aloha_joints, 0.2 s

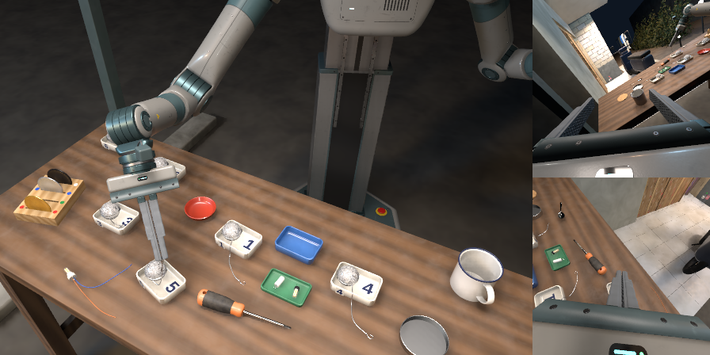R joints 23 33 5 88 -130 78 -28, 712 -457 129, 60 26 -75, 41 -91 1, 1. L joints -24 25 50 128 -78 68 -69, 414 418 285, 80 -57 -19, -59 -73 -34, 128. Torso joints 813. Base. Camera 1244 -219 817, -75 -4 -67, -6 100 0
[-0.427, 0.435, 0.876, 2.239, -1.360, 1.184, -1.201, 1.00, 0.400, 0.577, 0.095, 1.544, -2.269, 1.357, -0.493, 0.01, 0.813, 0.000, 0.000, 0.000]

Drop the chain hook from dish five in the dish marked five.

[-0.427, 0.435, 0.876, 2.239, -1.360, 1.184, -1.201, 1.00, 0.374, 0.559, 0.087, 1.495, -2.273, 1.295, -0.534, 0.04, 0.813, 0.000, 0.000, 0.000]
